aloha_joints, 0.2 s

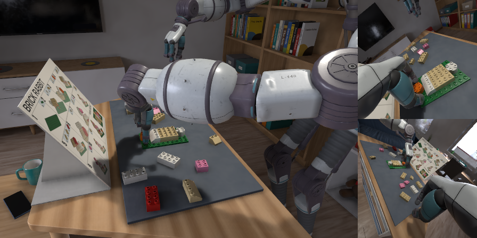R joints -11 72 23 125 75 -52 -6, 509 -424 181, 0 0 -100, 85 52 0, 4, tips 21 40 153, 24 75 155, 8 54 93. L joints 79 23 -71 72 93 -61 -59, 744 -44 42, 0 -3 -100, 8 100 -3, 25, tips 22 -27 153, 22 -90 155, 9 -55 88. Torso joints 486. Camera 864 662 471, -29 -84 -47, -95 32 1
[1.385, 0.404, -1.244, 1.263, 1.620, -1.071, -1.024, 0.21, 0.022, -0.027, 0.153, 0.022, -0.090, 0.155, 0.009, -0.055, 0.088, -0.192, 1.262, 0.393, 2.182, 1.305, -0.912, -0.106, 0.03, 0.021, 0.040, 0.153, 0.024, 0.075, 0.155, 0.008, 0.054, 0.093, 0.486]

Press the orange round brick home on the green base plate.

[1.397, 0.415, -1.240, 1.289, 1.621, -1.074, -0.997, 0.18, 0.021, -0.031, 0.153, 0.022, -0.086, 0.155, 0.009, -0.054, 0.093, -0.193, 1.262, 0.393, 2.182, 1.304, -0.912, -0.107, 0.03, 0.021, 0.040, 0.153, 0.024, 0.075, 0.155, 0.008, 0.054, 0.093, 0.486]
